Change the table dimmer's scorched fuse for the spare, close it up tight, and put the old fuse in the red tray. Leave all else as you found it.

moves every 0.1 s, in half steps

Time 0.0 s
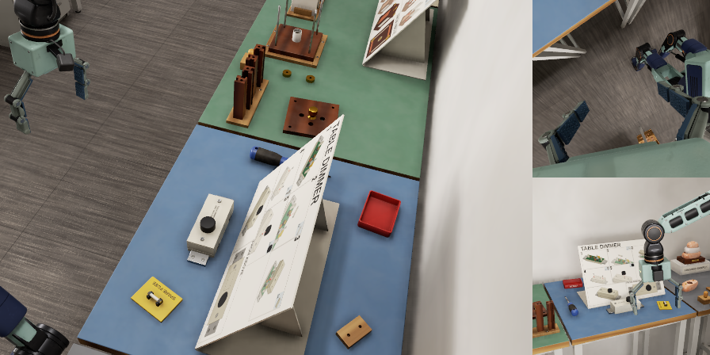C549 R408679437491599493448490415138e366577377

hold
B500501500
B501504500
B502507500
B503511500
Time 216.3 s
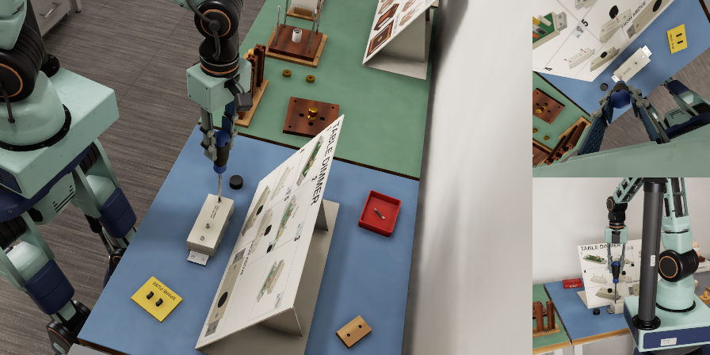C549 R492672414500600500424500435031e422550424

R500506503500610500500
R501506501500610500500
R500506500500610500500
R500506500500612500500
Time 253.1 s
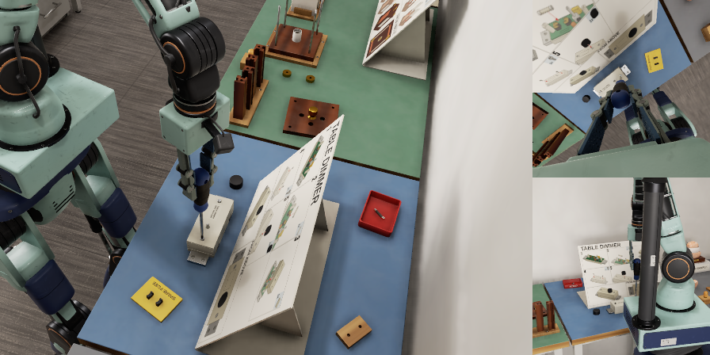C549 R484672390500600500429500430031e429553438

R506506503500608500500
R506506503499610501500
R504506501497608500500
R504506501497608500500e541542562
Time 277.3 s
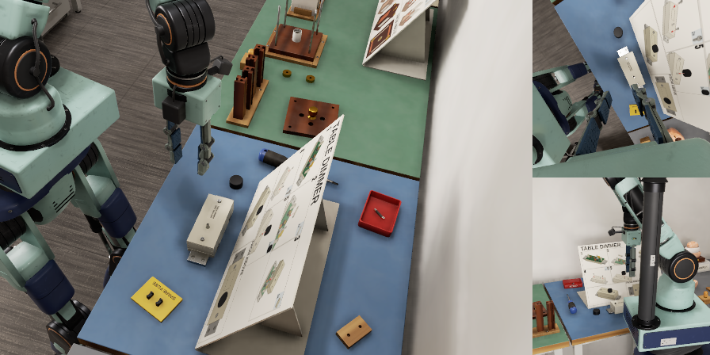C549 R480675407498600500590502457046e430564467

R550582567501488499500e536528520
R551584568501488499500e541536524
R550586570501490499500e544542526
R551588568501492499500e544548529
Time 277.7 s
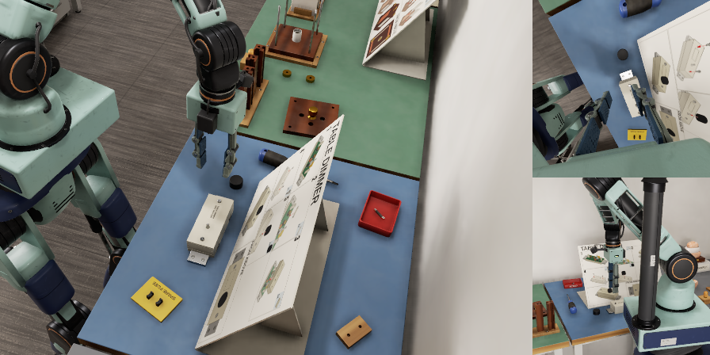C549 R491694422497600500593503464046e440573473

R551586566500492497500e544552529
R547582562503492497500e539554528
R535566551503494497500e531544520
R527546536
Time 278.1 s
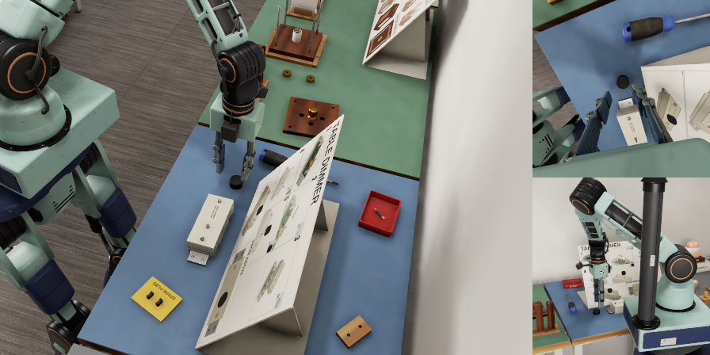C549 R499710434497600500595503469046e449584479

R515522519501498499500
hold
hold
hold
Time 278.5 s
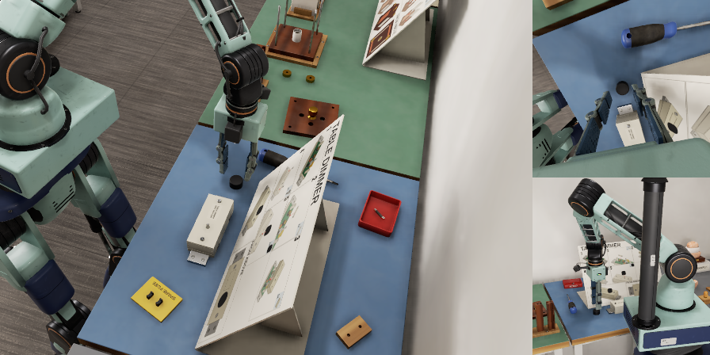C549 R500711435498600500595502469046e450586480

hold
R503518500
R504536498
R504540498
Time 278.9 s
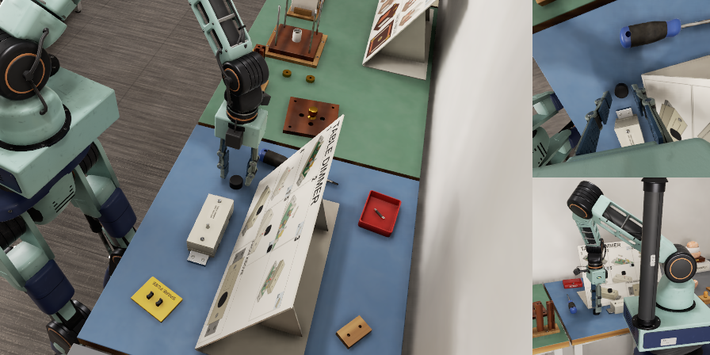C549 R501717435497600500595503470046e452588479

R500530500e513520504
R497518500
R499506501
hold
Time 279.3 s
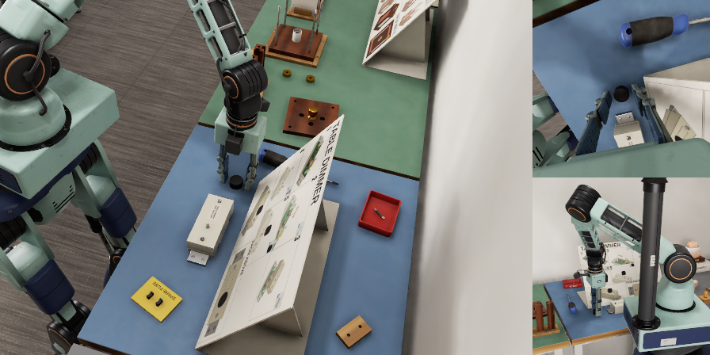C549 R501720435498600500595502469046e454591480

R500498500500502500460
R500500500500502500460
R500500500500500500460
R500500500500500500465
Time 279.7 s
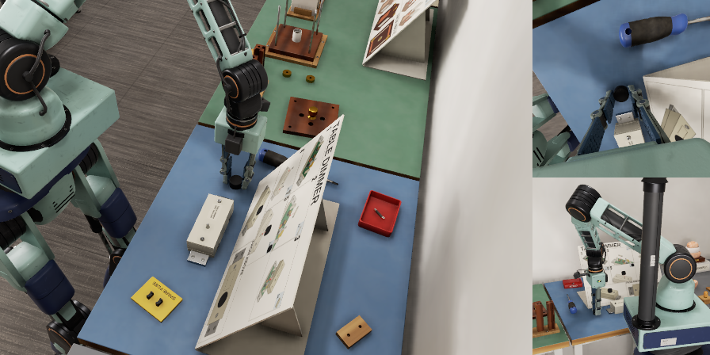C549 R501720435498600500595502469031e454591480

hold
hold
hold
hold
R500476500
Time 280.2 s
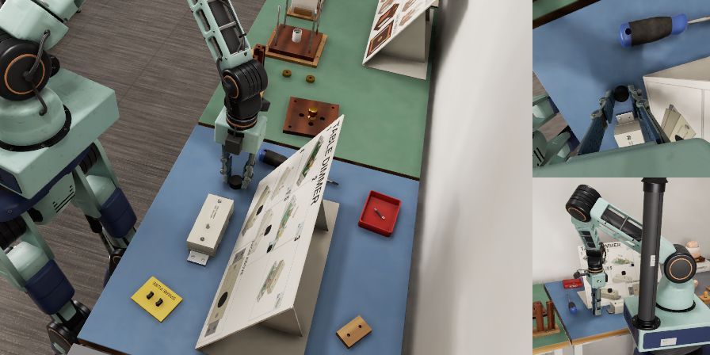C549 R501719435498600500595502469031e454591480

R501450499
R498430493e467462497
R495424482500500500500e466460493
R485444457e485464478
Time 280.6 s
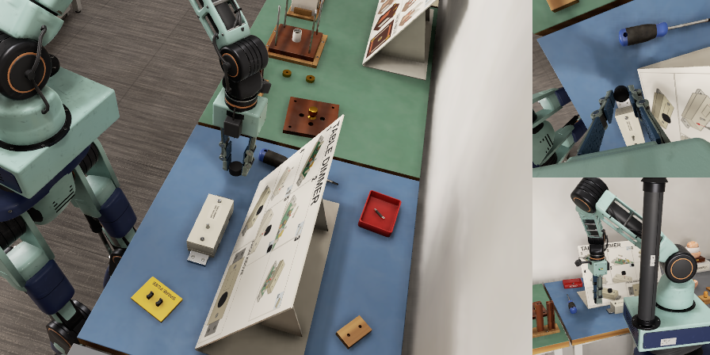C549 R501706433499600501595502469031e448583478

R476474429e510476466
R472492412e525484458
R471498411e528488455
R468500411e529490453
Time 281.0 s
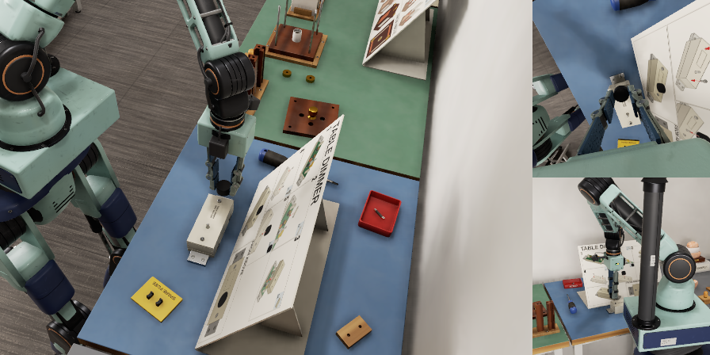C549 R494702414498600501595502469031e452578469

R468500414e529492453
R473500423e529496456
R477504436e525500463
R485516460e523508475
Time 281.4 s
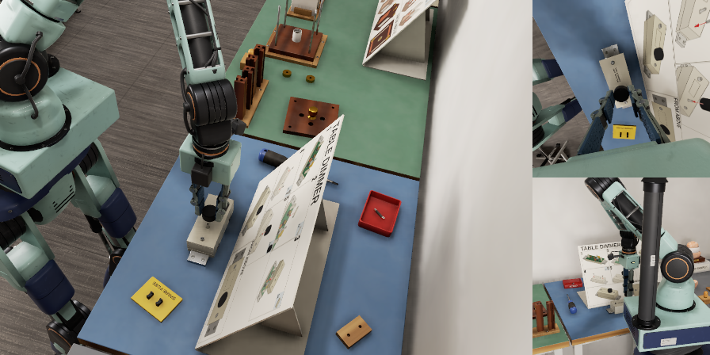C549 R488703398498600501595502469031e458577459

R494524486e519512491
R499516499
hold
R500500500
hold
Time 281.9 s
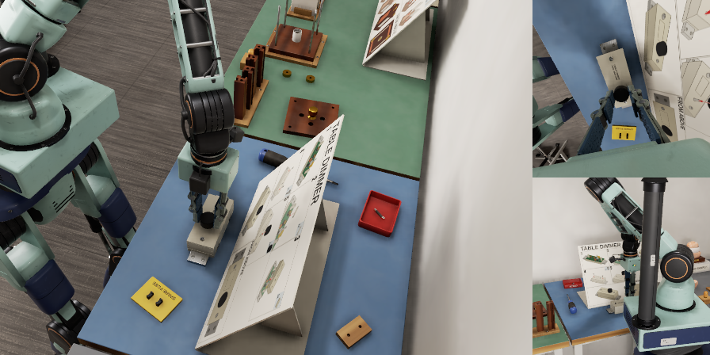C549 R487706397498600500595502469031e461579458

hold
R500504500
R500510500
R500514500
R500514500
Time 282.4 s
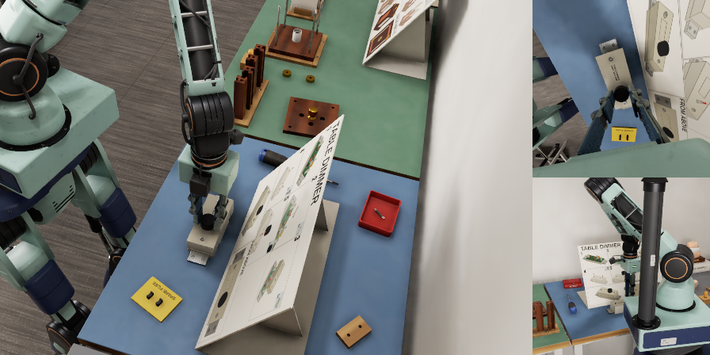C549 R487708397498600500595502469031e462580457

R500508500
hold
hold
R500508500
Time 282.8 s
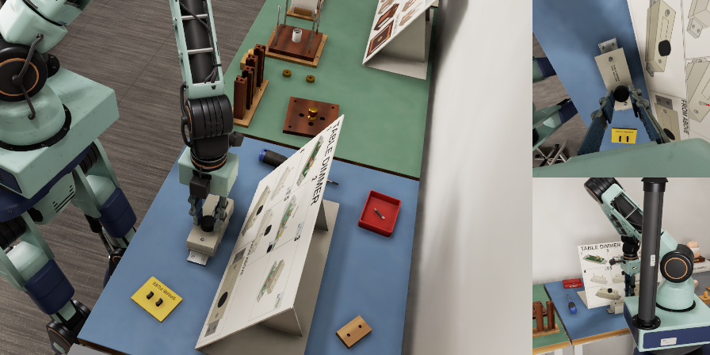C549 R487709397498600500595502469031e462580457

R500516500
R500520500
R499524501
hold
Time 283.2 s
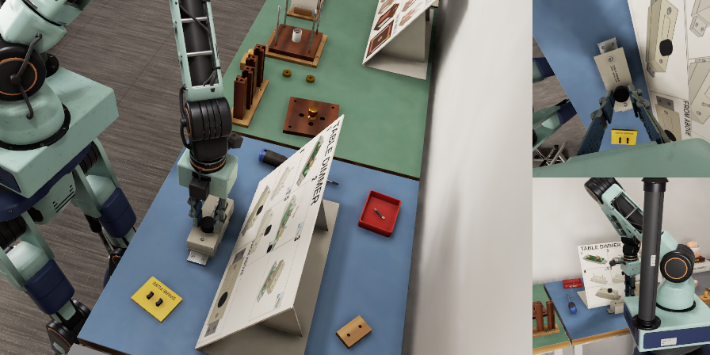C549 R487710397499600500595501469032e463580456

R500520500
hold
hold
R500506500
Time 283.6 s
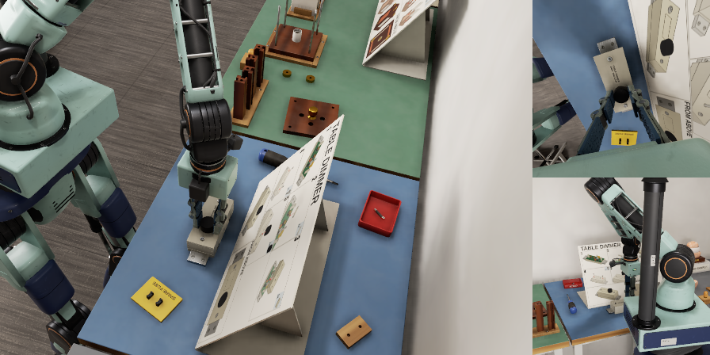C549 R487711397499600500595501468031e464581456

R500498500e499504507
R500496500
hold
hold
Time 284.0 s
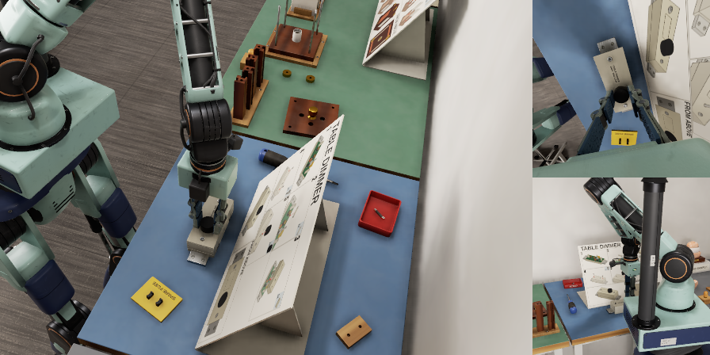C549 R487711397499600500595501469031e463581456

R500496500501500501515
hold
hold
hold
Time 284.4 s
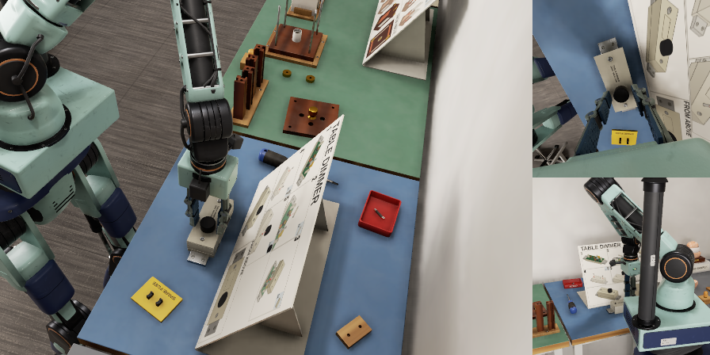C549 R487710397498600501595502469046e463581456

R500490500
R500468500
R493446505
R480426507e441458520
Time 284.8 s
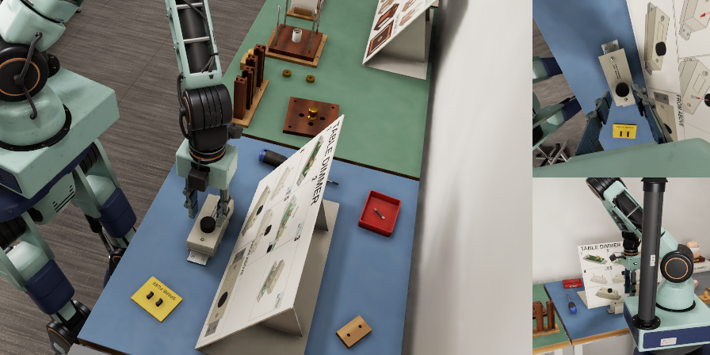C549 R486702398498600501595502469046e459577457

R471416508e429454524
R466414510499500501500e423454522
R469426510e430462517
R476444508e447476514
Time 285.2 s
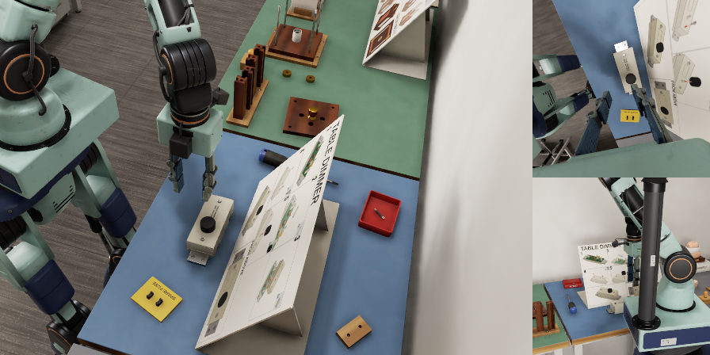C549 R480684400499600500595501469046e442567461

R485466505e469488510
R493486502e490496505
Re501500501
hold
